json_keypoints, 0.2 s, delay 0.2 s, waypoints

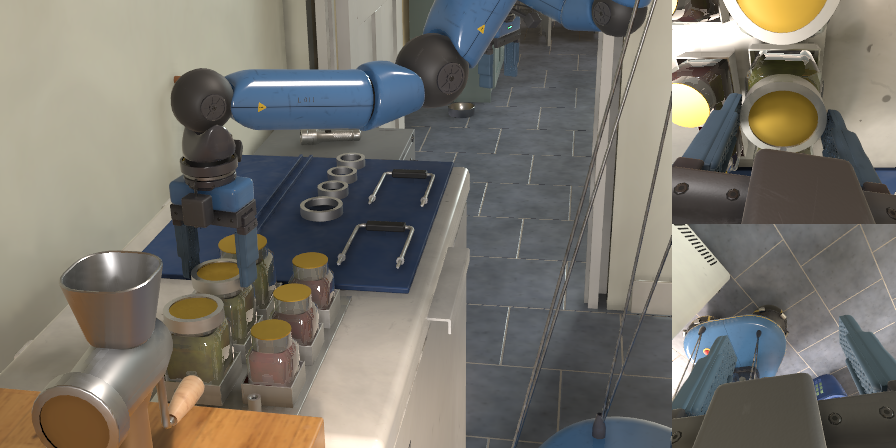R 506 -351 86, 0 0 -100, 0 -100 0, 94. L 303 707 115, 0 0 -100, 97 25 0, 72. Base. Camera -558 1522 677, 58 -71 -40, -79 -62 -5
{"right": {"points": [506.4, -351.4, 205.5, 506.3, -294.4, 85.5, 506.3, -408.4, 85.5]}, "left": {"points": [303.5, 706.4, 235.0, 348.3, 718.2, 115.1, 258.7, 695.5, 115.0]}, "base": [0.0, 0.0, 0.000]}

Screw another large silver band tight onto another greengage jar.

{"right": {"points": [506.8, -352.0, 205.8, 506.8, -295.0, 85.8, 506.8, -409.0, 85.8]}, "left": {"points": [303.9, 707.0, 234.5, 342.9, 714.6, 114.6, 265.0, 699.8, 114.5]}, "base": [0.2, -0.1, 0.000]}
